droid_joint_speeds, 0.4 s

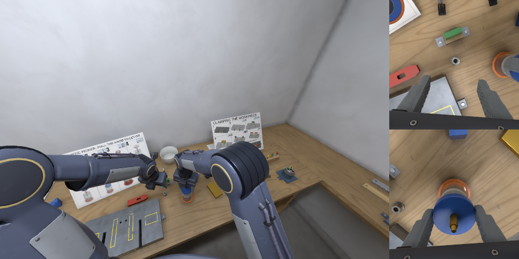R joints -50 54 -19 89 -1 50 51, 430 76 102, 0 0 -100, -22 -97 0, 57. L joints -21 14 -18 124 -30 32 22, 408 210 152, 26 -1 -97, -7 -100 0, 66. Torso joints 568. Base. Camera 60 7 748, 81 6 -58, 7 -100 0

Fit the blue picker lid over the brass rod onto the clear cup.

[-0.01, -0.03, 0.00, 0.00, 0.00, 0.03, 0.00, 0.57, 0.00, 0.00, 0.00, 0.01, 0.00, 0.00, 0.00, 0.40, 0.001, 0.000, 0.000, 0.000]
